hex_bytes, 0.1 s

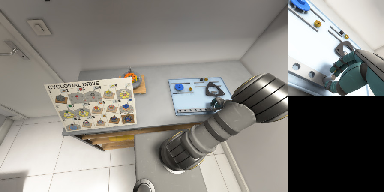R 439 645 341, 0 100 0, 24 0 97, 19, tips 13 23 104, 20 55 105, 6 55 105. Base. Head -6 57. Camera 690, 0 83 55, 100 0 0

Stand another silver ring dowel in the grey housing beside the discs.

800800800800800800D757FE8388008007BF8008007C1800800800800800800
